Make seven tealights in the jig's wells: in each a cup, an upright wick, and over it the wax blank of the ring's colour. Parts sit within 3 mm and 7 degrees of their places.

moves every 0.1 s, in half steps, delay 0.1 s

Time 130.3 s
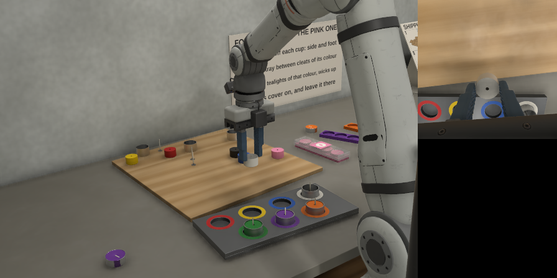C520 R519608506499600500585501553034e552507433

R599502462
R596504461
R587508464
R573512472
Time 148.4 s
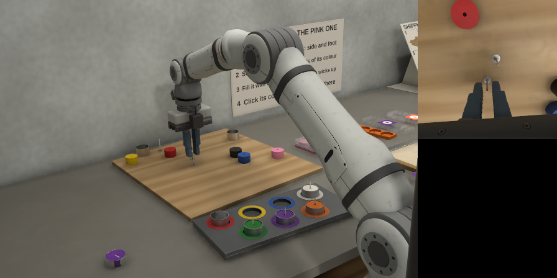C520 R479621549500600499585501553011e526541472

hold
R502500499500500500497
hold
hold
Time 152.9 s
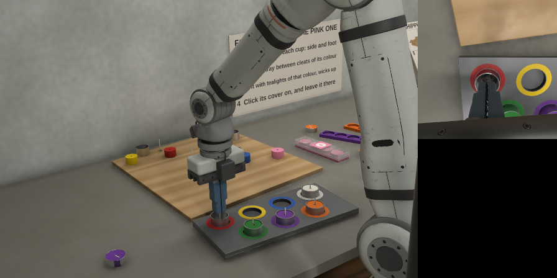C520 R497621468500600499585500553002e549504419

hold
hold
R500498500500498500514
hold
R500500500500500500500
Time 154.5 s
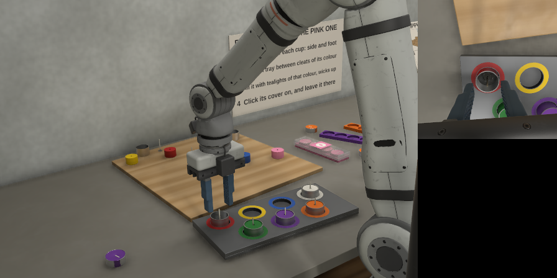C520 R497618468500600499585500553043e551504418

R487478537503500501500
R479486557505500502500
R475494578505500502500
R470500593506500504500
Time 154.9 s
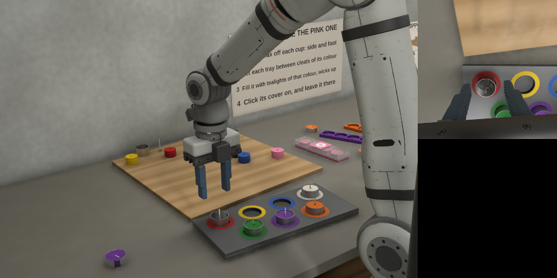C520 R494613475499600501585500553048e550504420

R466502601508500505500
R466500601508500505500
R466498601508500503500
R465500604508500503500
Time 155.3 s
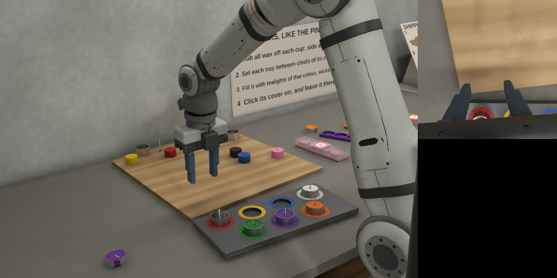C520 R487613495496600506585500553048e542508431

R465500604508500505500
R465500604508500505500
R467500603508500505500
R465500604508500505500
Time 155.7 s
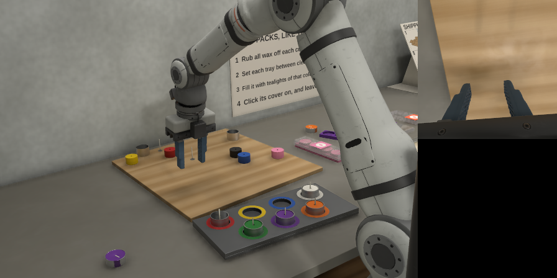C520 R480612516493599510585500553048e535516444

R464500602508500505500
R464500602508500503500
R464500602508500503500
R467500603508500505500
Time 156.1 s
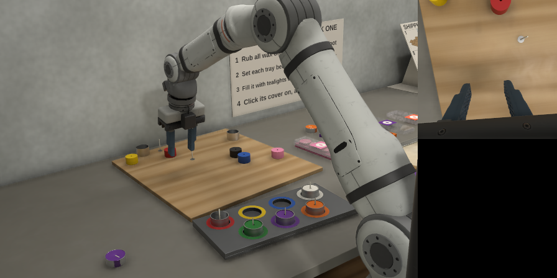C520 R472612537490598515585500553048e529526457

R467502603508500505500
R467506597508500505500
R470510583506500504500
R479510566506500504500
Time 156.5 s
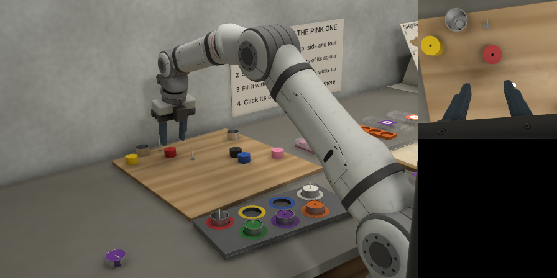C520 R465613558487597520585500553048e523541470

R487510544
R490508525
R495506510
hold
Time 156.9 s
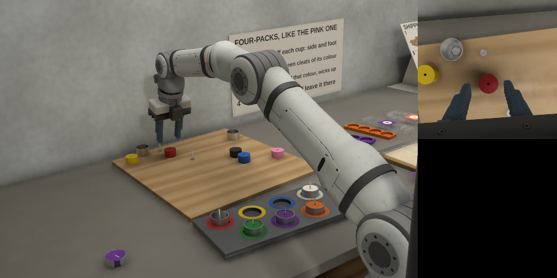C520 R461615568486596522585500553048e520553478

R500502500
hold
hold
R500508500500500500494
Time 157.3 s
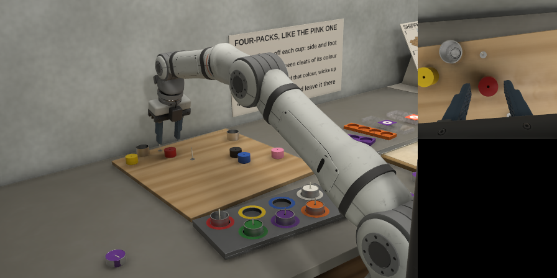C520 R461616569485596522585500553048e520554478

R500514500
R500522500
R502524499
R502524499
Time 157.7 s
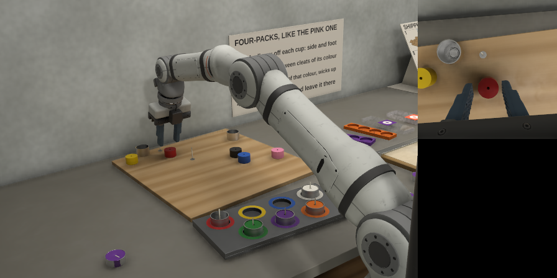C520 R461619569485596522585500553042e520555478

R500520500
R499514498
R499510498
R500504500
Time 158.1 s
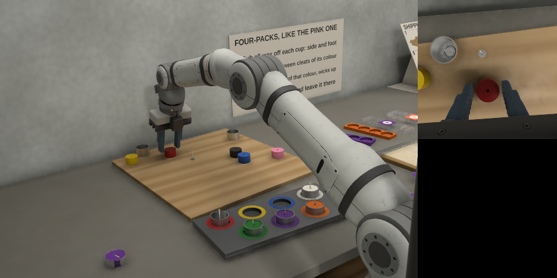C520 R461623569485596522585500553042e519555478

hold
hold
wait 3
R500498500501500502497
hold
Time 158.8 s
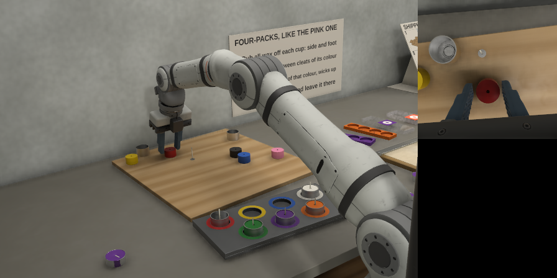C520 R461624569485596522585500553042e519556478

R502500499500500500497
R500500500500500500497
R500500500500500500497
R499500498500500500497
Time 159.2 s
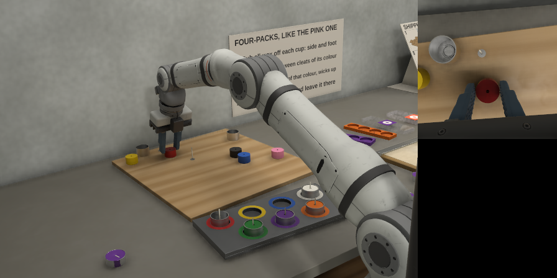C520 R461624569485596523585501553036e520555478

R499500498500500500497
hold
R500496500
R502490499
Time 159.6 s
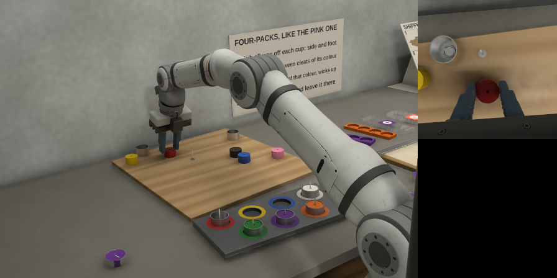C520 R461624569485596523585501553034e520555478

R502480499500500500497
R500470500
R501464497
R502458493
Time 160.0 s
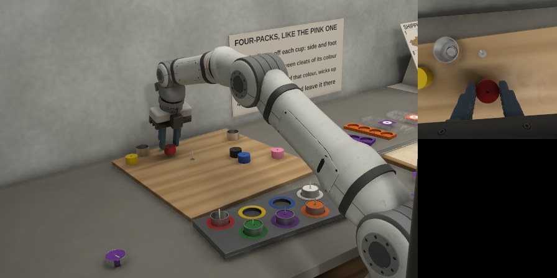C520 R461620569485596522585501553033e520554478

R507456480
R512458463
R520464441
R526472419
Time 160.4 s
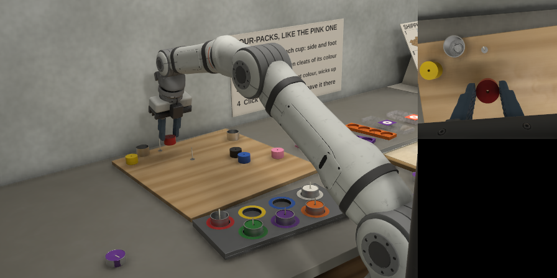C520 R462612565485596523585501553033e522547474

R532482406
R536492398
R537498396
R535500392
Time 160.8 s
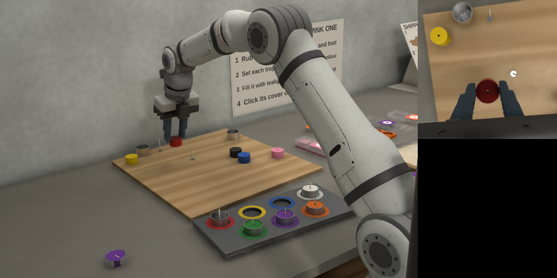C520 R469608547485596523585501553033e529528460

R536500394
R536500394
R534500395
R534500395
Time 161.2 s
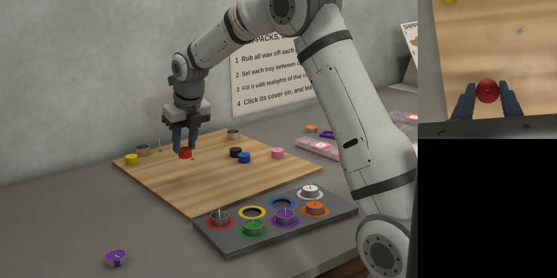C520 R477608522485596523585501553033e539513440

R535500396
R537500396
R534500395
R534500395
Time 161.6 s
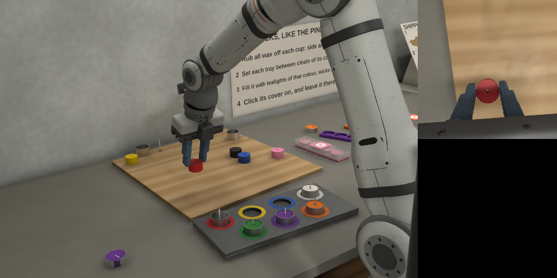C520 R485608501485596523585501553033e548505425

R535502396
R536506398
R530510407
R525514422
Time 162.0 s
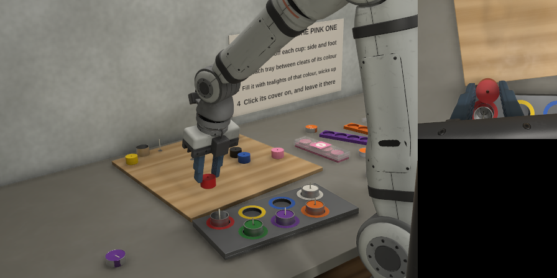C520 R491609482485596523585501553033e556502414

R517514444
R510514466
R506512483
R502508495
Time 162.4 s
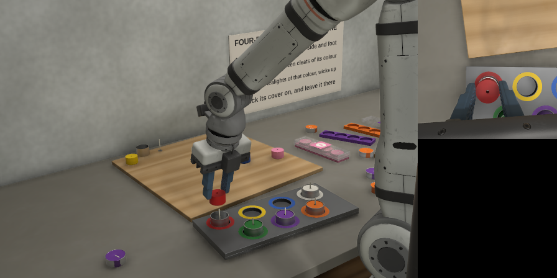C520 R496612469485596523585500553033e561502407

R502504499
R500502500
hold
hold
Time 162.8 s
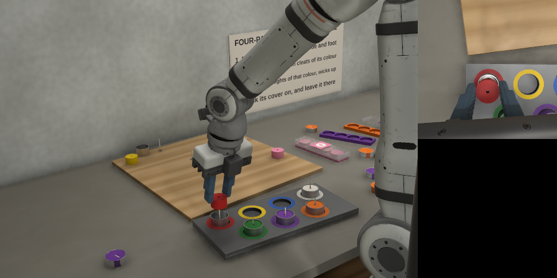C520 R496613469485596523585501553033e561502407

R500506500
R500512500
R501518502
R501518502
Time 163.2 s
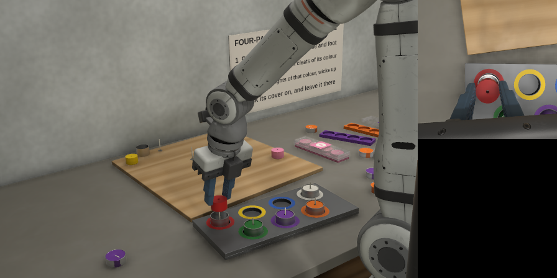C520 R496615469485596523585501553033e561502408

R500518500
R500518500
R500520500
R500520500
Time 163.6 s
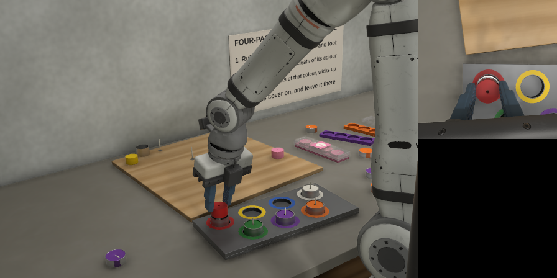C520 R496619469485596523585501553033e558502410

R500516500
R500512500
R500508500
R500506500
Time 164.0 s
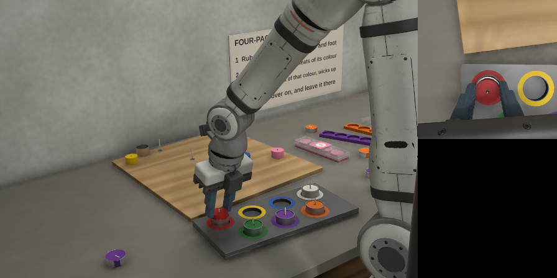C520 R496622469485596523585500553033e556502412

hold
hold
R500502500500500500511
hold
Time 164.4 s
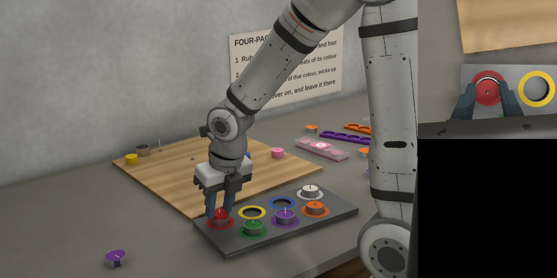C520 R496623469485596523585500553033e556502412

hold
R500500500
hold
hold
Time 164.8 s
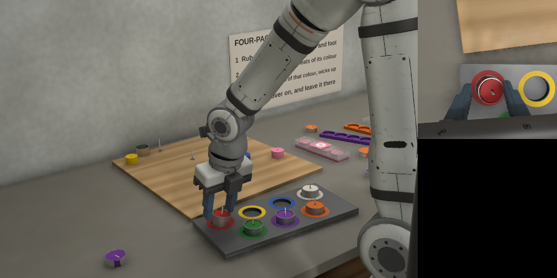C520 R496623469485596523585500553044e556502412

R500496500
R500492500
R500490500
R500490500
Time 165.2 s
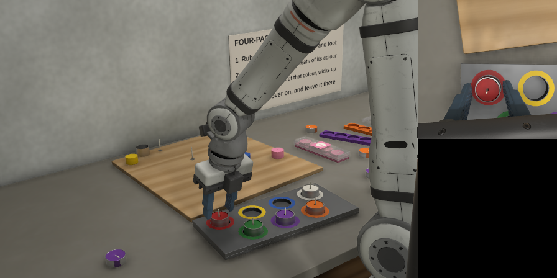C520 R496622469485596523585500553044e556502412

R500492500
R500494500
hold
hold
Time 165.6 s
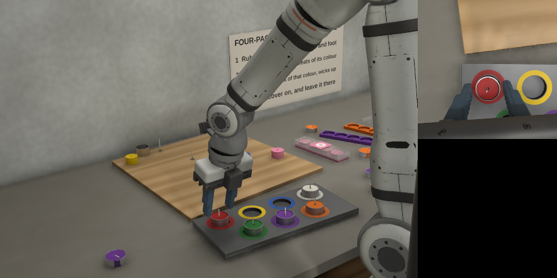C520 R496621469485596523585500553044e557502411

hold
R500494500500500500507
R500486500
R500478500
R501476502
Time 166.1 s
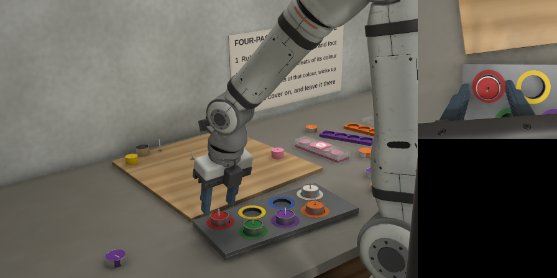C520 R496619469485596523585501553051e558502410

R501474508
R503476518500502500500
R504482539502502499500
R506492560502502499500
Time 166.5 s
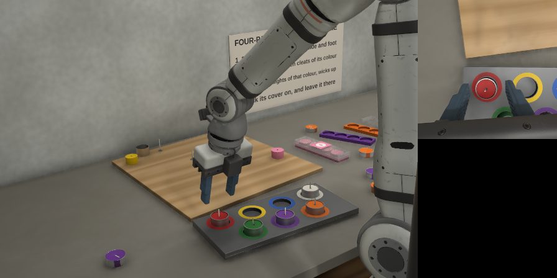C520 R496614471485596523585501552051e560502409

R508496583503504501500
R512498598
R513500606503504501500
R512500609503504501500
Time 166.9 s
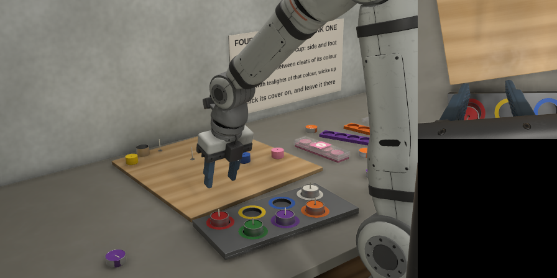C520 R498613489485596524586501551051e556503415

R512500607503504501500
R512498607504504500500
R512500609504506500500
R512500609
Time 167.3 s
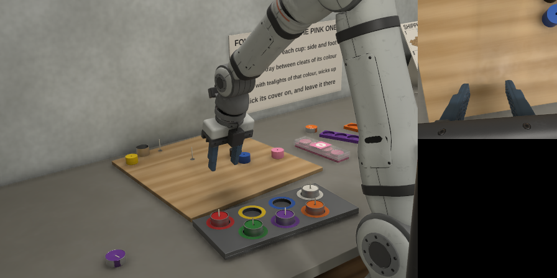C520 R500613511485595526588500548051e550506428

R512500609503504501500
R512498609505504502500
R512498607505506502500
R512500607
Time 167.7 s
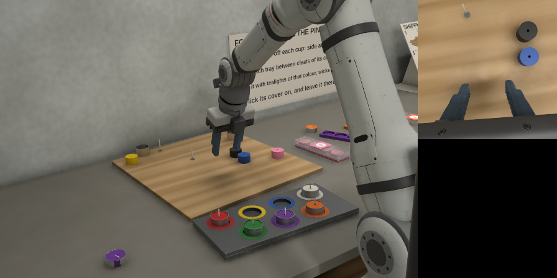C520 R502612534485595528589501546051e547512443

R512500609503504501500
R514500608503504501500
R513498606504506500500
R512500607
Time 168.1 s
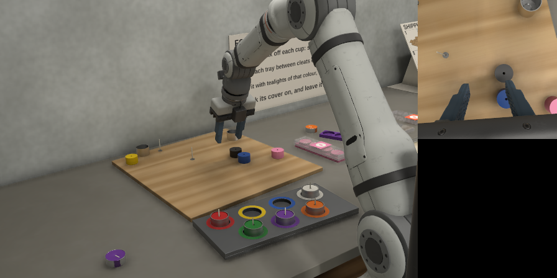C520 R505612556485594530590501543051e545520458

R510500608503504501500
R512500609503504503500
R513500606505504502500
R513502600504504500500
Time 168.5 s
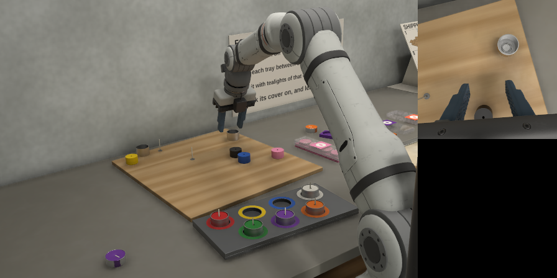C520 R507612579485594532592501540051e544533473

R508508587503504501500
R506510571503504501500
R505508547
R504508526
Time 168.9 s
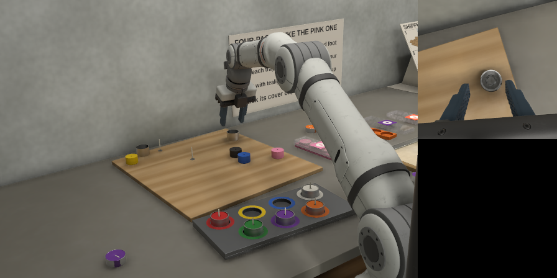C520 R508614596486593533593501538051e543551486

R501506513
R500504504
hold
hold
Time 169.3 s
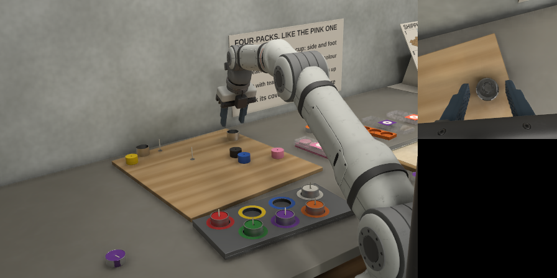C520 R508615598485593534593501538051e543556489

hold
hold
R500506500502500499496
R500514500
R499518498500500500500
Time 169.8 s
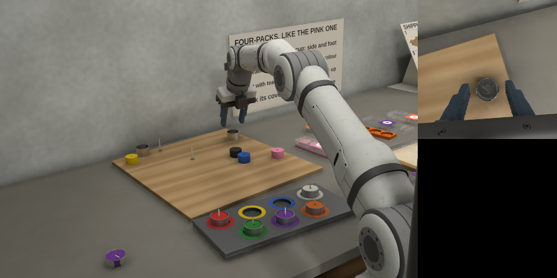C520 R508616598486593535593500538048e543556489

R500518500
R500520500
R502522499
R499518498
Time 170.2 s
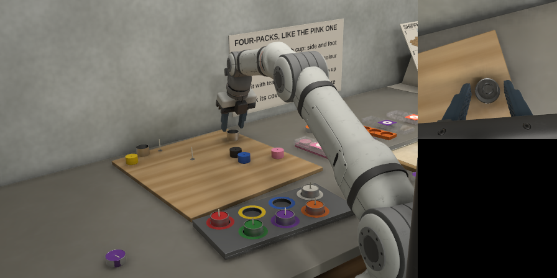C520 R508620598486593534593500538047e543557489

R500514500
R500512500
R502508499
hold
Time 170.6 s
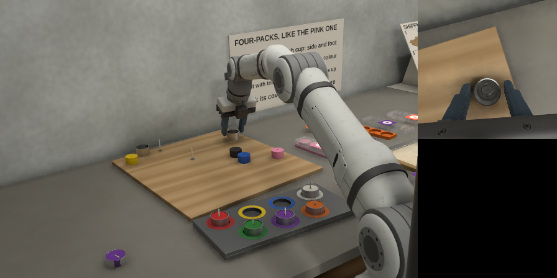C520 R508623598486593534593500538047e543557490

R500500500
hold
hold
R500498500500500500497
hold
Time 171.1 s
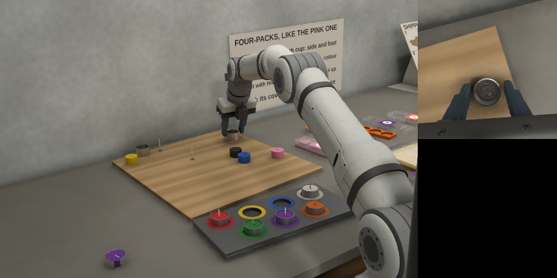C520 R508624598486593534593500538047e543557490

hold
R499500498500500500497
hold
R500500500500500500497
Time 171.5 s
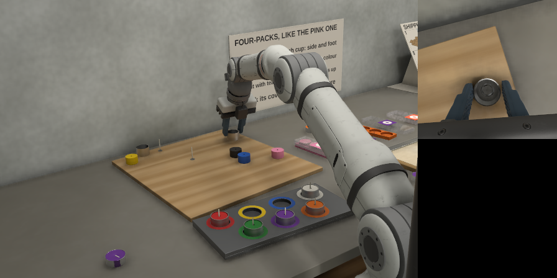C520 R508624598486593534593500538041e543557490

hold
hold
hold
R499494498
R499486498
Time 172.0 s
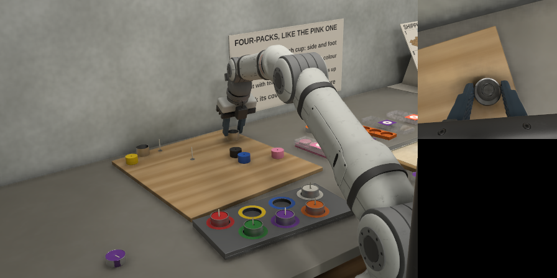C520 R508624598486593534593500538039e543557490

R500474500
R502466499
R502460495
R501456487
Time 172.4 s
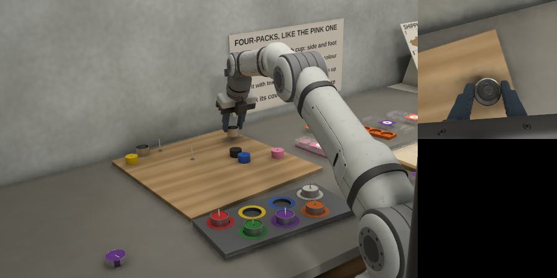C520 R508619598486593534593500538039e543556489

R505458468500496500500
R510462449500492500500
R515468423500490500500
R519478405500488500500
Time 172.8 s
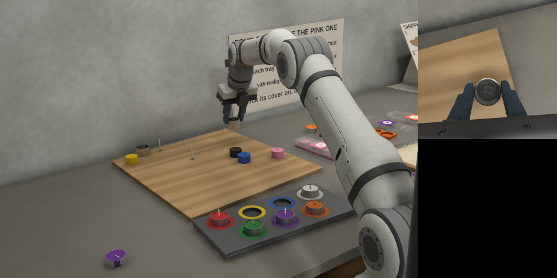C520 R509611592485593534592500540039e544546483

R520488391500486500500
R520496387498484501500
R520500385498484501500
R522502386497484499500
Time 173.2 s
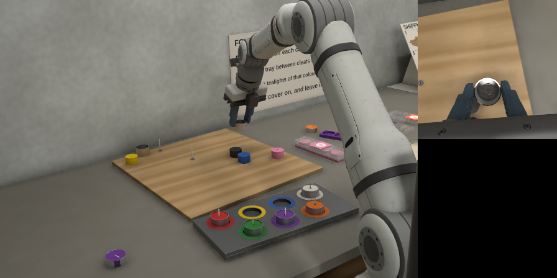C520 R514608568481592533587501550039e550522462

R522500386497484499500
R522502384498486501500
R522502384500486500500
R522500384499484498500
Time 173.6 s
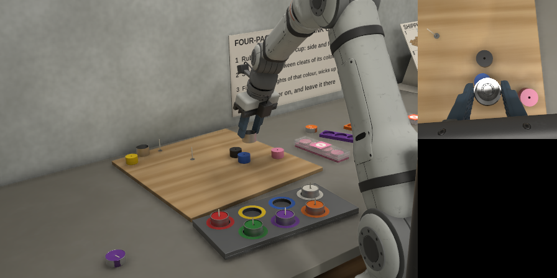C520 R518608547477592531581501558039e554514449

R520500387497484499500
R520500387498484501500
R520500387498484501500
R520502387497484499500
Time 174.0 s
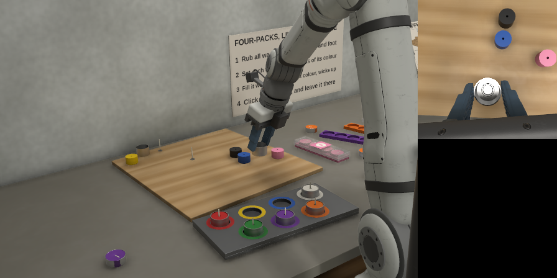C520 R523609524474592528575500567039e559506431

R521508389497484499500
R520514391500486500500
R519520400500488500500
R516524414498488501500
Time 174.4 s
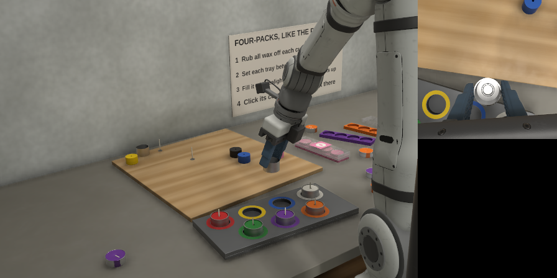C520 R528611498471592525566500575039e565502410

R511526440497490499500
R507528463
R502526482
R502522493
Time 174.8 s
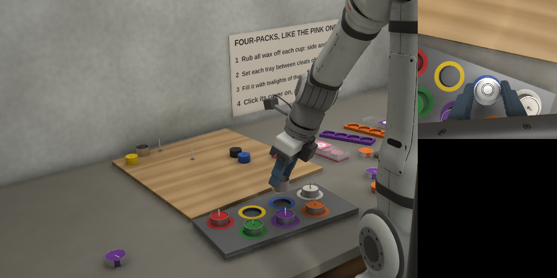C520 R530616487470593523562500578039e566501405

R501516497
R500512500
hold
hold
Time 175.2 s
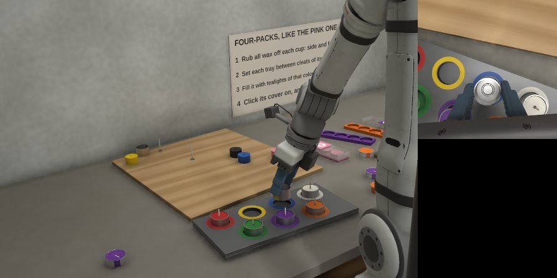C520 R530619486470593523562500578039e565501408

hold
R500506500
R500512500
R502516499
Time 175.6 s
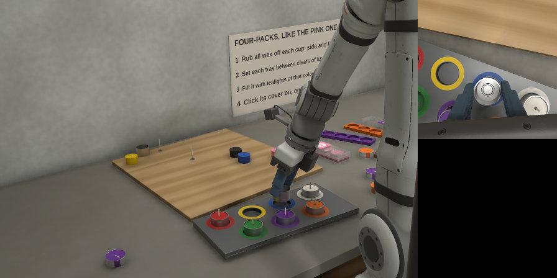C520 R530620486470593523562500578039e565501408

R502514499
R502516499
R500516500
R500512500
